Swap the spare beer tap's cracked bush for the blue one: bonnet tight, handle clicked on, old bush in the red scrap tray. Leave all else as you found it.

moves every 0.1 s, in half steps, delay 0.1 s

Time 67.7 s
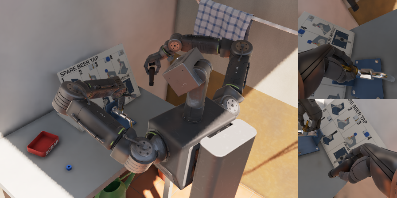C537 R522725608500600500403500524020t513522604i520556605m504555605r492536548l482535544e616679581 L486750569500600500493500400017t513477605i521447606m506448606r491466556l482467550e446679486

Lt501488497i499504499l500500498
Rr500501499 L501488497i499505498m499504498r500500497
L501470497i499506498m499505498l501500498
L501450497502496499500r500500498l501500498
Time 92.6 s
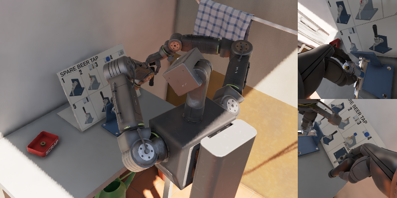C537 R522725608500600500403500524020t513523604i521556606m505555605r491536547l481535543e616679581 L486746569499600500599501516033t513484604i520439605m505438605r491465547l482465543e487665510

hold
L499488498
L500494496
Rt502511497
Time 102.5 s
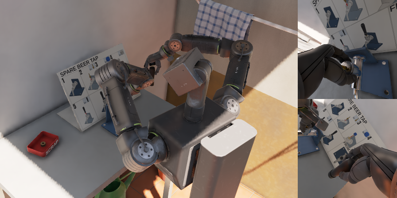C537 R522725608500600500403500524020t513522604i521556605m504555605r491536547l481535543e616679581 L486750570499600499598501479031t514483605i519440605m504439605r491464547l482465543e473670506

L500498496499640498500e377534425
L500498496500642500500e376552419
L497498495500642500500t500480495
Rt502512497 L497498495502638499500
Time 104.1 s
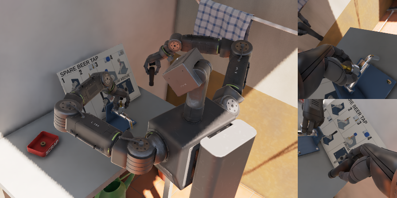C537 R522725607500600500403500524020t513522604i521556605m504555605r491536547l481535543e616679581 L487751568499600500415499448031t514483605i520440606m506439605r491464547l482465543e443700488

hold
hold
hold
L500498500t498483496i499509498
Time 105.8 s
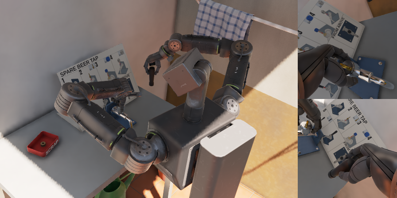C537 R522725608500600500403500524020t513522604i521556605m504555605r491536547l481535543e616679581 L486751569501600499540499408042t513488605i520434606m506434606r491467551l482466547e451680493

L501498497500356504500r500500502e631436587
L500496496500356504500l501501502e634450580
L500496496500356504500r500500502e644460573
L502496495499370503500e640472560
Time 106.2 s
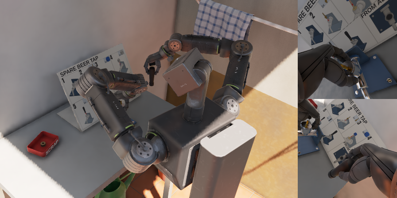C537 R522725608500600500403500524020t513522604i521556605m504555605r491536547l481535543e616679581 L486751569500600500595500467041t513488605i520434606m506434606r492467553l482468549e472671507

L502496495501412502500r500500502
Le557494520
L503496496500486500500
hold
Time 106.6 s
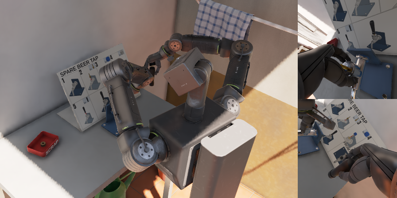C537 R522726608500600500403500524020t513522604i521556605m504555605r491536547l481535543e616679581 L486750569499600501599501515041t512488605i520434606m506434606r492467555l482467550e485668511

hold
L501498497500502500500t500499500i500501500m500502500
L501498497500504500500t500495500i500505500m500506500
L500498496500506500500
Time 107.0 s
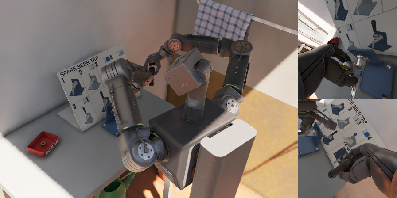C537 R522725608500600500403500524020t513522604i521556605m504555605r491536547l481535543e616679581 L486750569499600500599501516041t512487605i520434606m506434606r492467556l482467550e485668511

L498500496500510500500t500495500i500506500m500506500e486506498
L498500496500530500500t500500499i500506500m500501500e467508492
L501500497500554500500t500492498i500504499m499504498r500500499e439514481
L501500497500588500500t501484496i499506498m499507497r500500498l500500498e410518464
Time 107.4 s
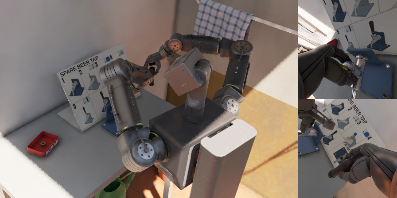C537 R522725608500600500403500524020t513522604i521556605m504555605r491536547l481535543e616679581 L486750569499600500600501505034t513486605i520440606m506439606r492467556l482467550e480669510

L501498497500614500500t500479496i499507498m500509497r500500497
L501498497500634500500t500479495i499509498m500509497l501500498e396508436
L501498497500640500500r500500498l501499498e382530425
L501498497499642498500m500509497r500500498
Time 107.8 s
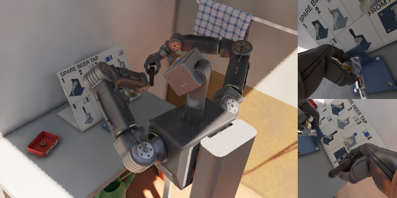C537 R522725607500600500403500524020t513522604i521556605m504555605r491536547l481535543e616679581 L486751569499600500582500443032t514484604i520440605m505439605r492467553l483467548e463671500

L498498496499642498500r500500498l500500498
L500498496500638500500
L500498496502634499500t499480495r500500498l500500498
L500498496502628499500
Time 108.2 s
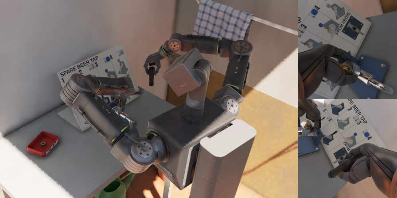C537 R522725608500600500403500524020t513522604i521556605m504555605r491536547l481535543e616679581 L486751569499600498515499401031t514483604i520440605m505439605r492467551l482467545e449676488

L499498498503620496500e455574473
L499498498501618497500t500482496m500511497r500499498l500499499
L499498498501626497500
L499498498502620495500
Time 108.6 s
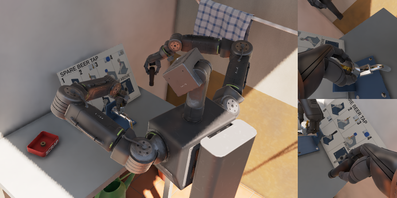C537 R522725607500600500403500524020t513522604i521556605m504555605r491536547l481535543e616679581 L486751569497600499447498415032t513483604i520439605m506439605r492466548l482466544e443690486

L501498497502584495500
hold
Lt499480495r500499499l500499499
hold
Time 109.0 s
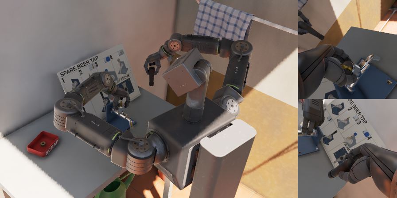C537 R522725608500600500403500524020t513522604i521556605m504555605r491536547l481535543e616679581 L486751569499600500415499447032t513484605i520440605m506439605r492466548l482466544e443699488

Lt499485497i499507499m500507498
Lt499488498i499505499m500506499r500499500
L501498497500498500500t500495499i500502499m500503499
L499498498500494500500t500500499i500499500m500500499r500501500
L499498498500474500500t500501500m500499500r500501500
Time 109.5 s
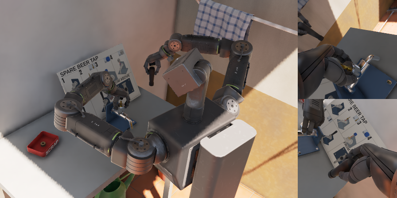C537 R522725608500600500403500524020t513522604i521556605m504555605r491536547l481535543e616679581 L487751569499600500415499447033t513485605i520439605m506439605r492465547l482465543e443699488

L499498498500450500500t500501500i500498500m500498500
L499498498500422500500t500501500i500498500m500498500e495438478
L501498497503404501500t500503500i500497500m500497500e513396487
L500498496502394499500i500497500
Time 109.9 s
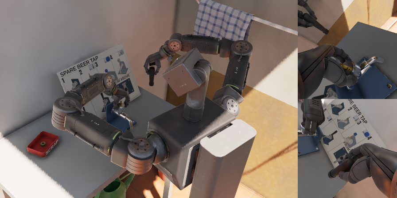C537 R522725608500600500403500524020t513522604i521556605m504555605r491536547l481535543e616679581 L486751569499600499436499424038t513487604i520437605m506436605r492465547l482465543e442690485

L502498495502392499500t500501500r500500502l500501502e533410508
L502496495502390499500r500501503l501502503e530454519
L501496497502382499500t500499500r500501506l500502504
L498496501504370500500
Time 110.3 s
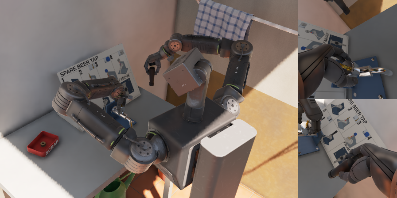C537 R522725608500600500403500524020t513522604i521556605m504555605r491536547l481535543e616679581 L486751568499600498493498400042t513488604i520434605m506434605r492466550l482466545e448678487

L498496501504362500500e559490569
L500498500504358503500r499500503l501500503e581480580
L501498497502358504500e607462585
L500498496500358504500e620464583
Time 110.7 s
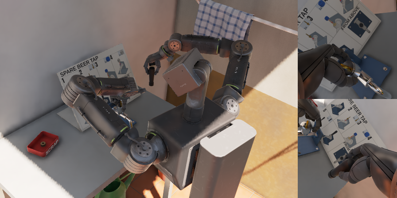C537 R522725608500600500403500524020t513522604i521556605m504555605r491536547l481535543e616679581 L486751569501600500566499425041t513488604i520434605m506434605r492467555l482467548e459675499

L500496496499358503500l500500501e631468578
L501498493499358503500e644472569
L502496495501390502500e624478550
L504496496501434502500t500499500
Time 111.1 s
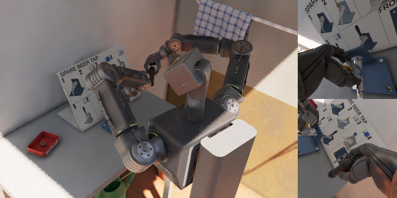C537 R522725608500600500403500524020t513522604i521556605m504555605r491536547l481535543e616679581 L486751569500600500600500497042t512488604i520434605m506434605r491467556l482467550e481669510

hold
hold
Li499500500
L501498497
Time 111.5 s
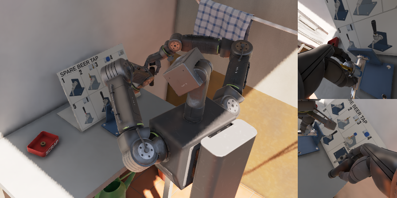C537 R522725608500600500403500524020t513522604i521556605m504555605r491536547l481535543e616679581 L486750569499600500599501516041t513488604i520434605m506434605r491467556l482467550e485668511

Lt500496500i500504500m500504500
L501498497500502500500t500495500i500505500m500505500
L501500497500504500500t500495500i500505500m500505500
L498500496500506500500t500501500i500505500
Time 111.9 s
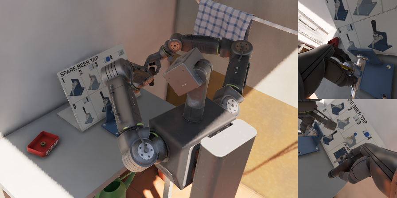C537 R522725608500600500403500524020t513522604i521556605m504555605r491536547l481535543e616679581 L486750569499600500599501515035t513485605i520438605m506438605r491467556l482467550e485668511

L498500496500514500500t500496499i500502499e485504496
L501500497500534500500t501487498i499505499m499505498r500499498l500500499e462510490
L501500497499562498500t501479495i499507498m499508497r500500497l501500498e431516479
L499498498500594500500t500482496e409514461
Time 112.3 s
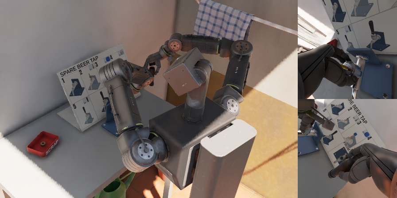C537 R522725608500600500403500524020t513522604i521556605m504555605r491536547l481535543e616679581 L486751569499600500600501507033t513485604i520439605m505439605r491466555l482467550e483669511

L499498498500620500500t500482495i499509498m500509497r500500498l501500498
L499498498500634500500r500500498l501500498e393512433
L501498497499640498500t500481496i499508499r500500498l500500498e381536423
L501498497499642498500r500500498l500500498
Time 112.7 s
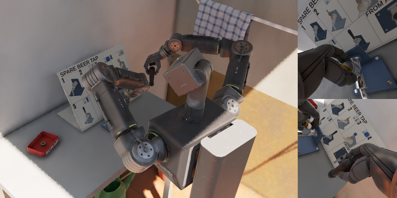C537 R522725607500600500403500524020t513522604i521556605m504555605r491536547l481535543e616679581 L486751569499600499580500440032t514484604i520440605m505439605r491467552l483467547e462671500

L500498496502642499500
L500498496502638499500t499481495r500499498l500499498e429526430
L500500496502634499500
L501498497502626499500
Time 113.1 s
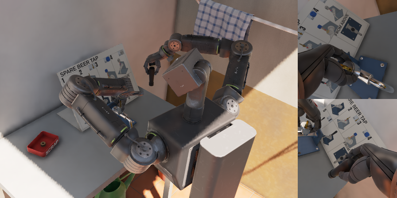C537 R522725608500600500403500524020t513522604i521556605m504555605r491536547l481535543e616679581 L486751569499600499511499401032t513483604i520439605m505439605r492466550l482466544e449677488

L500498500502618499500t499483496i499509498r500499498l500499499e455582478
L497498499501620497500
L497498499501628497500
L499498498502612495500
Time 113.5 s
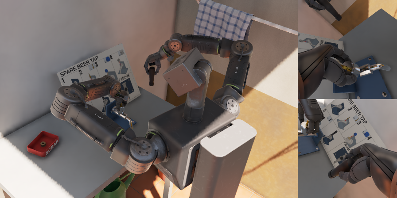C537 R522725607500600500403500524020t513522604i521556605m504555605r491536547l481535543e616679581 L486751569497600499443498418032t513483604i520439605m505439605r492465548l482465543e442692486

L501498497502574495500
hold
hold
Lt498485496i499507498m500507498r500499499
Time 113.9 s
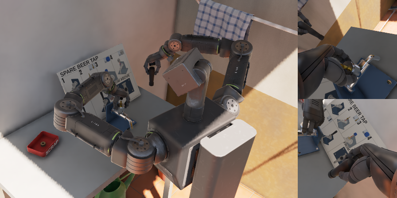C537 R522725608500600500403500524020t513522604i521556605m504555605r491536547l481535543e616679581 L486751569499600500415500447032t513483604i520439605m505439605r492465548l482465543e443699488

Lt497487497i499506499
Lt498491498i500504499m500504499
L501498497500498500500t500497500i500501500m500502500
L499498498500492500500t501500500i500499500m500499500r500501501
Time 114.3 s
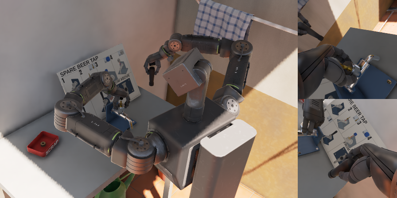C537 R522725608500600500403500524020t513522604i521556605m504555605r491536547l481535543e616679581 L486751569499600500415500448033t513484604i520439605m505439605r492464547l482465543e443699488

L499498498500470500500t500501500i500499500m500499500
L499498498500444500500t500501500i500498500m500498500e494460483
L499498498500416500500t500502500i500497500m500498500
L501498497502400499500t500502500m500498500e519388488
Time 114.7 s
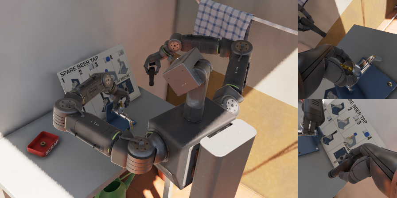C537 R522725608500600500403500524020t513522604i521556605m504555605r491536547l481535543e616679581 L486751569499600500427499431037t513486605i520437605m505437605r492465548l482465543e442694486

L502498495502392499500i500498500e536380500
L502498495502392499500m500499500r500500502l500500501e534418510
L500496496502390499500r500500503l500501503e525464519
L499498498503380501500r500501503l500501502
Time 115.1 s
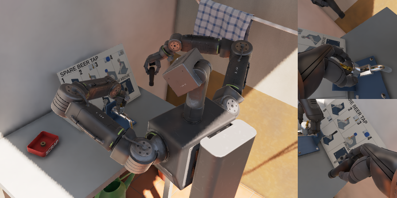C537 R522725607500600500403500524020t513522604i521556605m504555605r491536547l481535543e616679581 L486751569499600499480498402040t513488604i520435605m505435605r492465549l482465544e447679486

L498496501504370500500r500502503l501502503e543490554
L498496501504362500500m500499500r500502503l501501503e562486570
L500496500504358503500t500499500r500500502e585478580
L501498497501356502500r500500502e613462587
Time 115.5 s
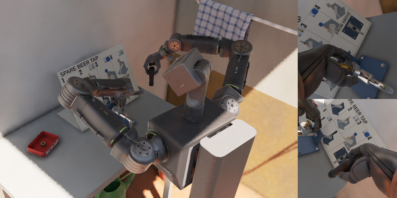C537 R522725608500600500403500524020t513522604i521556605m504555605r491536547l481535543e616679581 L486751569501600500552499415041t513488604i520435605m505434605r492467553l482467548e455676496

L500498496499356503500l500500502e623468584
L502496495499356503500r500500501e634470576
L501498493499362503500r500499501e643476567
L504496496499398503500e615482547
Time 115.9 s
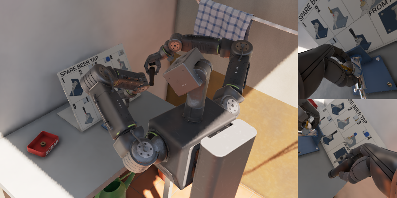C537 R522726608500600500403500524020t513522604i521556605m504555605r491536547l481535543e616679581 L486751569500600500598500481041t513488605i520435605m505434605r492467554l482467550e477670508

Lt500499500
L503496496
L500500496500494500500
L500500496
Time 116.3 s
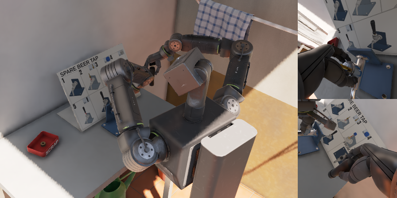C537 R522725608500600500403500524020t513522604i521556605m504555605r491536547l481535543e616679581 L486750569499600500599501515041t513487605i520435605m505434605r492466555l482467550e485669511

hold
hold
hold
L500498496500502500500t500498500i500502500m500502500
